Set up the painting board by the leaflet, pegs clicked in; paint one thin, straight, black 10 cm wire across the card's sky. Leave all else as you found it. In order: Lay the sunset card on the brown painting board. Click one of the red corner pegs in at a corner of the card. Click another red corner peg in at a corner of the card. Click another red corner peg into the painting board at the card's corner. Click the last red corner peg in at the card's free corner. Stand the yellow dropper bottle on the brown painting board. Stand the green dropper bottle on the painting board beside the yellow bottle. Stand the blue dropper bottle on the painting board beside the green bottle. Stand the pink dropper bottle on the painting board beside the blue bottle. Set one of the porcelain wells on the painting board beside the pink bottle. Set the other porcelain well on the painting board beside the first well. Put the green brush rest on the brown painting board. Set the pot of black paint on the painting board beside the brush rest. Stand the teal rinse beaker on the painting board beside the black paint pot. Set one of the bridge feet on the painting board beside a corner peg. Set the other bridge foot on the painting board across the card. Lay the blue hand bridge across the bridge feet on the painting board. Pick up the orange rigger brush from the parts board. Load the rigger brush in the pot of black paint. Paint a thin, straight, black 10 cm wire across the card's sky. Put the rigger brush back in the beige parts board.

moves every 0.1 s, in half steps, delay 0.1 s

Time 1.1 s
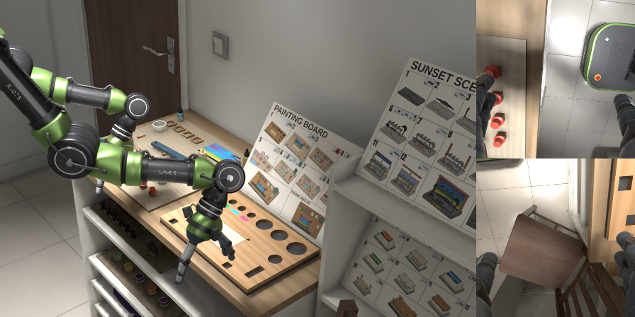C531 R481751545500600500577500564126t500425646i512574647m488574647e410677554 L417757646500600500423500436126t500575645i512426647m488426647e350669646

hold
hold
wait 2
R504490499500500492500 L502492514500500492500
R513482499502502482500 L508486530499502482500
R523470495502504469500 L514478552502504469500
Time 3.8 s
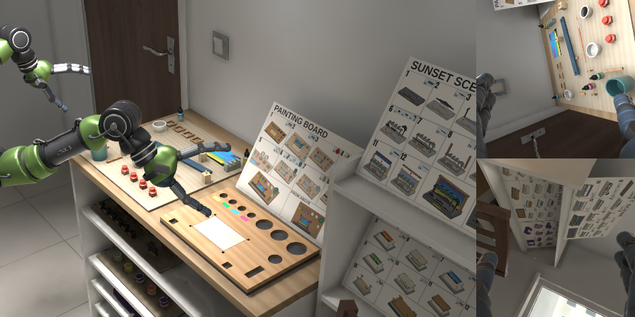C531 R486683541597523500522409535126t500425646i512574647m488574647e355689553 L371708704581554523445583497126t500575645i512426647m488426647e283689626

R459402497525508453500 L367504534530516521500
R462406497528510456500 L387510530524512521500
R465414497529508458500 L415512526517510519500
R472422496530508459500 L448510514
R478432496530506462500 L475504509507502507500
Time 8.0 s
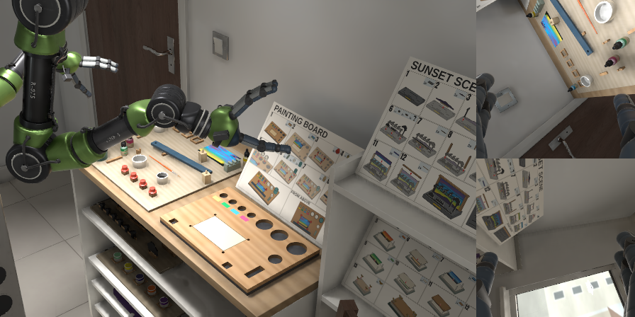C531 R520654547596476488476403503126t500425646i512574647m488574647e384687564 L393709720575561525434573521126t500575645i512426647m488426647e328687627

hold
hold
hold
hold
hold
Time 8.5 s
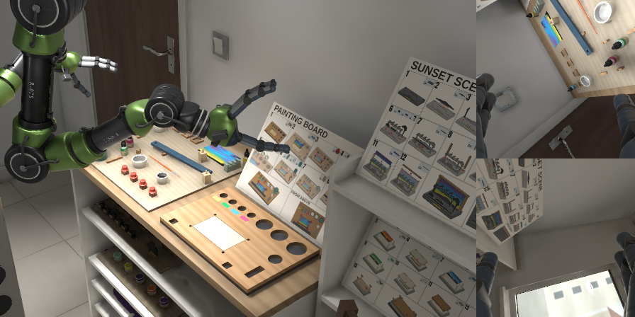C531 R520654547596476488476403503126t500425646i512574647m488574647e384687564 L392709720575561525434573521126t500575645i512426647m488426647e328687627

hold
hold
hold
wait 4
L514498503498512504500t500493500i500507500m500507500
L532498508497526508500t500488500i500512500m500512500
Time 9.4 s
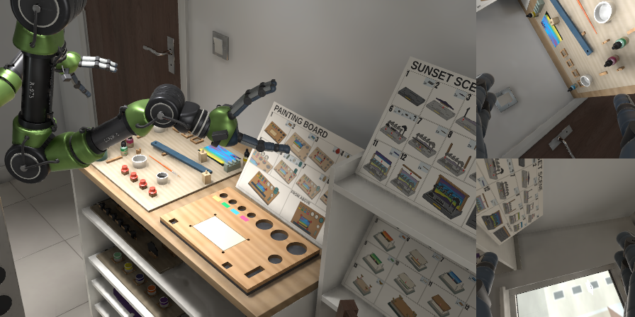C531 R519654547596476488476403503126t500425646i512574647m488574647e384687564 L392709720575561525434573521126t500575645i512426647m488426647e328687628

L560498515498546516500t500488500i500511500m500511500
L579498519498562521500t500489500i500511500m500511500
L594498521499572525500t500489500i500511500m500511500
L601496523501576527500t500489500i500511500m500511500
L607496523503576527500t500489500i500511500m500511500
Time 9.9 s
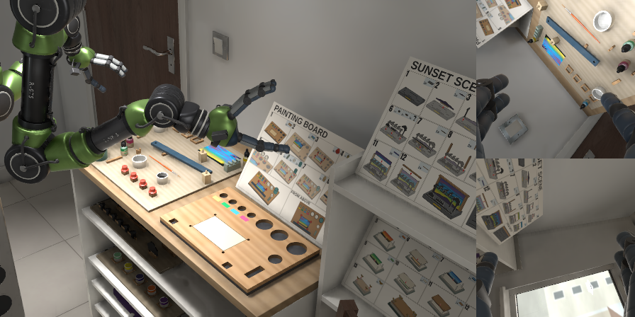C531 R519654547596476488476403503126t500425646i512574647m488574647e384687564 L406709723571570498437565543095t500557646i512445647m488445647e338690649

L607494523506578527500t500489498i500511498m500511498
L610494520509578527500t500489494i500511494m500511494
L610494520513578526500i500506496m500506496
L611494519516576523500t500491499i500507499m500507499
L614496519521576522500t500498497i500503496m500503496
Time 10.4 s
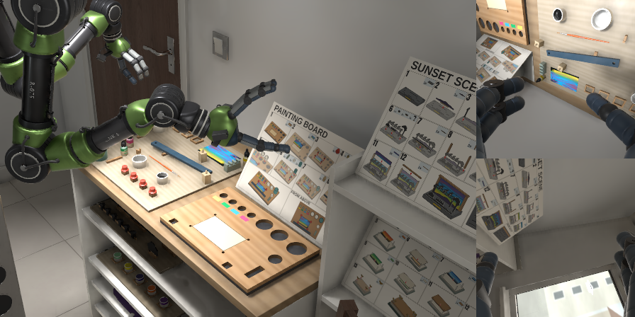C531 R520654547596476488476403503126t500425646i512574647m488574647e384687564 L427709727547583469458552575064t500541641i512460642m488460642e358684671

L614496519522576521500t500493499i500506499m500506499
L615498518525576518500t500484495i500512497m500512497
L615502518526576516500t500499500i500500499m500500499
L616506515528576512500t500494498i500505498m500505498
L614512516531576509500t500507500i500495500m500495500
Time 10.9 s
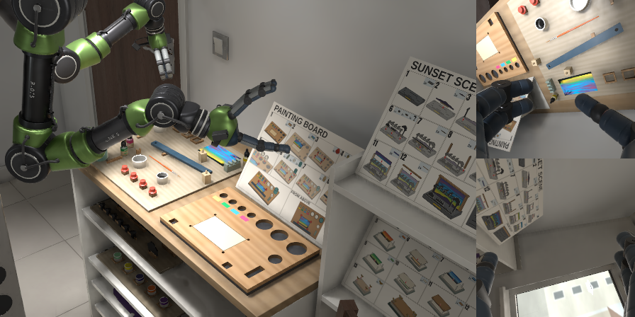C531 R520654547596476488476403503126t500425646i512574647m488574647e384687564 L449710730517592465498536593045t500530639i512468640m488468640e378674680

L613520515531576507500t500497497i500502499m500502499
L611530516532576502500t500509500i500494500m500494500
L607542515533574500500t500501499i500499499m500499499
L594556513533572494500t500507500i500495499m500495499
L580568510531568493500
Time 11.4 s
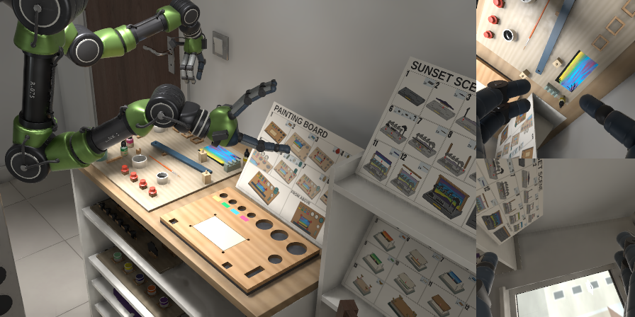C531 R520654547596476488476403503126t500425646i512574647m488574647e384687564 L471715734498598481546518587052t500535637i512465639m488465639e393663682

L555568506526558492500
L534558504520544492500
L513540502512526492500
hold
hold
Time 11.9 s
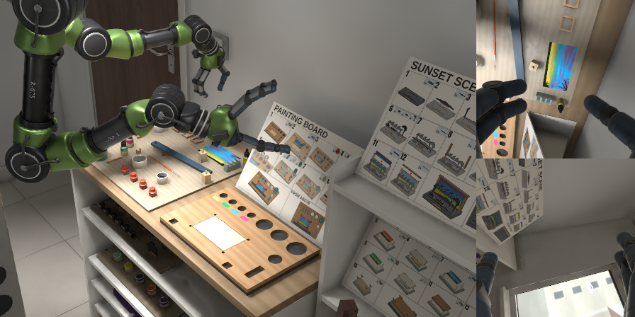C531 R520654547596476488476403503126t500425646i512574647m488574647e384687564 L481727736498600497573504569059t500538637i512462638m488462638e395662681

hold
hold
hold
R499502499 L499502499
R497510500e501512499 L499510499e504508502
R496526498e501528499 L499524499e504522502
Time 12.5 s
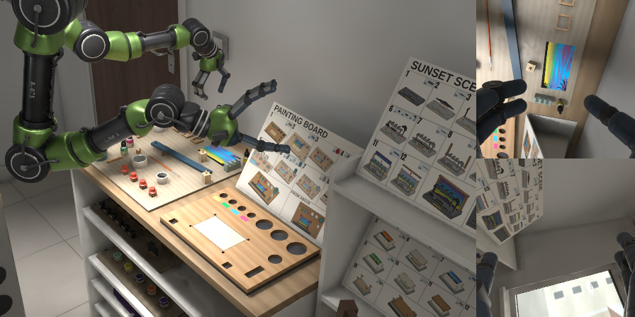C531 R520654547596476488476403503126t500425646i512574647m488574647e384687564 L481728736499600497573503568059t500538637i512462638m488462638e395662681

R496542498e501544499 L497542500e504540502
R497558500e499552499 L497558500e504548502
R499564499e497556500 L497564500e504550502
R499564499e499556499 L497562500e504552502
R497558497e500556500 L497558500e504552502
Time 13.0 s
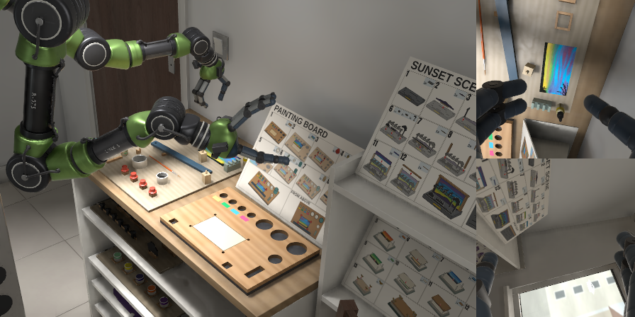C531 R520664547596476488476403503126t500425646i512574647m488574647e383696565 L481737736499600497573503568059t500538637i512462638m488462638e395671682

R496554498e501556499 L497556500e503552500
R497554500e501556499 L497554497e503552500
R497554500e501556499 L499554499e503552500
R497554500e501556499 L499554499e503554500
R499552499e504558499 L497552500e503554500
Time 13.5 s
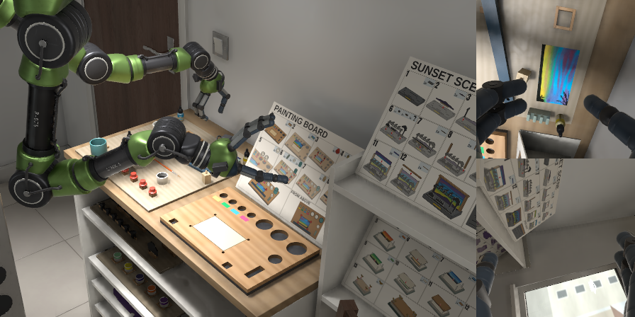C531 R520675547596476488476403503126t500425646i512574647m488574647e383707565 L481749736499600497573503568059t500538637i512462638m488462638e395682682

R499552499e504558499 L497552500e501554501
R499552499e504558499 L497552500e501554501
R496556498e501558499 L499554499e503554500
R496552498e504560499 L499550499e503556500
R496540498e507556499 L499540499e500554500
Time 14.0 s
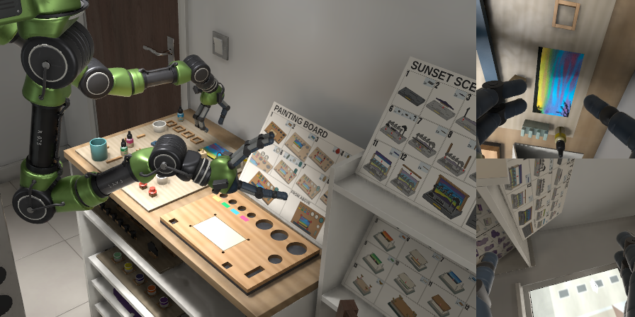C531 R520686547596476488476403503126t500425646i512574647m488574647e383719565 L481760736499600497573503568059t500538637i512462638m488462638e395694682

R497524500e509540497 L497524500e500536500
hold
hold
hold
L497506497503504500500
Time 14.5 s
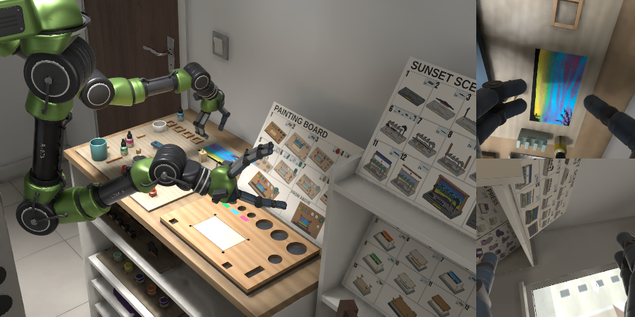C531 R520690547596476488476403503126t500425646i512574647m488574647e384724564 L481764736499600497573503568059t500538637i512462638m488462638e395699682

L497512497504508499500
L497518497504512499500
L497516497504510499500
L496510498504508499500
hold
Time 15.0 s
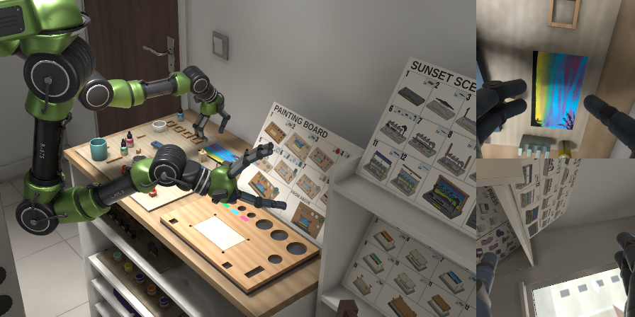C531 R520691547596476488476403503126t500425646i512574647m488574647e384724564 L481767736499600500577501564059t500538637i512462638m488462638e394700681

hold
L499500499
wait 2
R499498499
L497508500t500504505i500496505m500496505
L499528501497500500500
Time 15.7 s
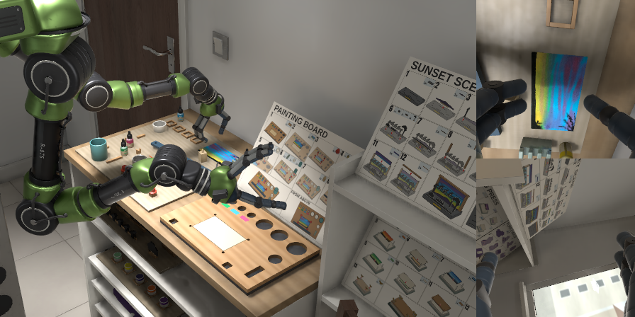C531 R520691547596476488476403503126t500425646i512574647m488574647e384724564 L481767736500600501578500563059t500539637i512462638m488462638e394700681

L499548501
L501562501
L500562500
L499550499
L496532498
